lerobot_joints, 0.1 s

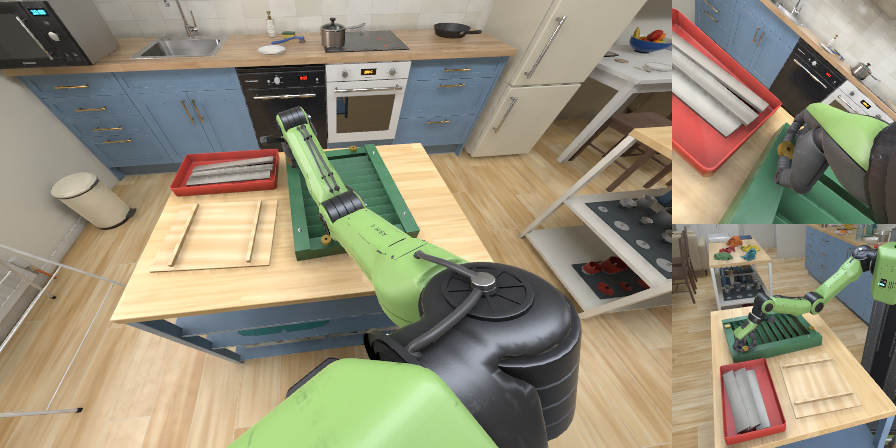R joints 55 11 57 -76 11, 735 -290 53, 0 0 -100, 95 -31 0, 8, tips 16 31 107, 19 65 109, 6 44 71, -10 41 62. Torso joints 642. Base. Head -35 52. Camera 111 -44 541, 51 -35 -79, -57 -82 0
{"j1.pos": 55.0, "j2.pos": 11.4, "j3.pos": 56.7, "j4.pos": -75.6, "j5.pos": 11.0, "grip.pos": 9, "thumb_x.pos": 15.6, "thumb_y.pos": 31.1, "thumb_z.pos": 107.0, "index_x.pos": 19.1, "index_y.pos": 64.6, "index_z.pos": 108.7, "middle_x.pos": 6.2, "middle_y.pos": 44.4, "middle_z.pos": 70.5, "ring_x.pos": -9.9, "ring_y.pos": 41.3, "ring_z.pos": 62.0, "t1.pos": 642.1, "forward.pos": 0.0, "left.pos": 0.0, "turn_left.pos": 0.0, "pan.pos": -34.9, "tilt.pos": 51.9}

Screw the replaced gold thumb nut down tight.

{"j1.pos": 55.1, "j2.pos": 11.3, "j3.pos": 56.4, "j4.pos": -75.6, "j5.pos": 11.0, "grip.pos": 7, "thumb_x.pos": 17.6, "thumb_y.pos": 29.1, "thumb_z.pos": 106.0, "index_x.pos": 17.1, "index_y.pos": 64.6, "index_z.pos": 108.7, "middle_x.pos": 6.2, "middle_y.pos": 44.4, "middle_z.pos": 69.8, "ring_x.pos": -9.9, "ring_y.pos": 41.3, "ring_z.pos": 61.2, "t1.pos": 642.1, "forward.pos": 0.0, "left.pos": 0.0, "turn_left.pos": 0.0, "pan.pos": -34.8, "tilt.pos": 51.9}
